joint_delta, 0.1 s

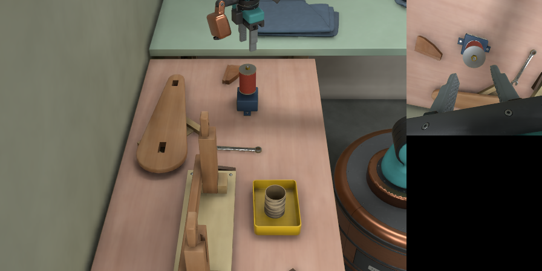R joints 15 -4 100 0 84 -33, 599 -145 238, 0 0 -100, -31 95 0, 51. Camera 834 1129 1050, -5 -74 -67, -99 12 -6

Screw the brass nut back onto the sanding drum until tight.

done
